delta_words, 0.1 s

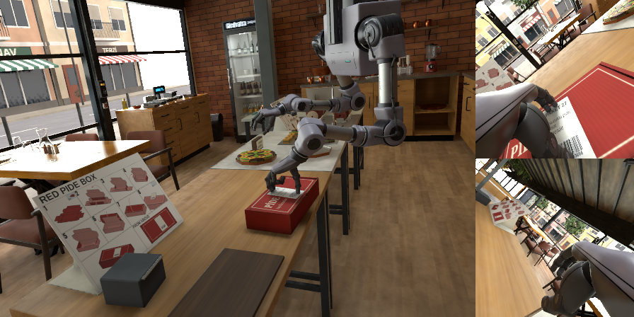R 71 337 1671, -53 84 -5, -80 -52 -31, 45, tips 15 17 124, 23 76 125, 5 77 125, -11 40 66, -27 37 59. L 117 457 1155, -4 100 1, 89 4 -46, 79, tips 15 2 124, 25 -92 125, 5 -91 125, -11 -40 66, -27 -38 59. Base. Camera 1339, -3 27 96, 99 11 0

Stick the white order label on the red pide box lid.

R right 0 open 1t500500500i500500500r500500499l500500500 L right 1 down 3 tipright 1 open 1t500498500i500500500m500494501r500500500l500500500 B500500500
